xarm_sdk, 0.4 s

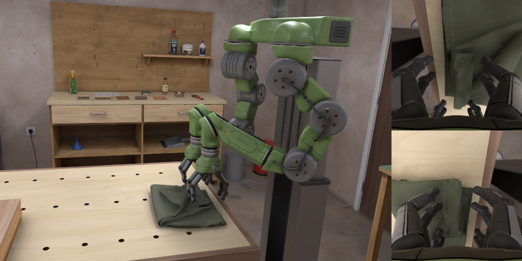R 274 -60 949, 1 0 -100, -100 -2 -1, 63, tips 18 -40 147, 18 39 147, -18 39 147, -18 -39 147. L 267 71 946, 1 0 -100, 100 2 1, 90, tips 18 53 146, 18 -53 146, -18 -53 146, -18 53 147. Base. Camera 609 1152 1478, -25 -93 -25, -97 25 5
right.set_servo_cartesian([274.3, -59.7, 948.9, -179.5, -0.2, -88.7])
right.set_gripper_position(424)
right.move_thumb(18.4, -40.0, 146.9)
right.move_index(18.4, 38.8, 146.6)
right.move_middle(-18.4, 38.6, 146.8)
right.move_ring(-18.4, -38.9, 146.8)
left.set_servo_cartesian([267.3, 70.6, 945.6, 179.5, 0.0, 91.2])
left.set_gripper_position(609)
left.move_thumb(18.3, 53.3, 146.3)
left.move_index(18.4, -53.1, 146.2)
left.move_middle(-18.4, -53.0, 146.3)
left.move_ring(-18.4, 53.3, 146.6)
base.move(0.0, 0.0, 0.0)

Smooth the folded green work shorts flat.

right.set_servo_cartesian([272.8, -59.8, 954.1, -179.6, -0.2, -88.7])
right.set_gripper_position(473)
right.move_thumb(18.4, -43.3, 146.9)
right.move_index(18.4, 43.0, 146.6)
right.move_middle(-18.4, 42.8, 146.4)
right.move_ring(-18.4, -42.9, 146.8)
left.set_servo_cartesian([267.9, 70.6, 948.6, 179.6, -0.1, 91.2])
left.set_gripper_position(614)
left.move_thumb(18.3, 53.9, 146.8)
left.move_index(18.4, -54.0, 146.1)
left.move_middle(-18.4, -53.5, 146.3)
left.move_ring(-18.4, 53.3, 146.5)
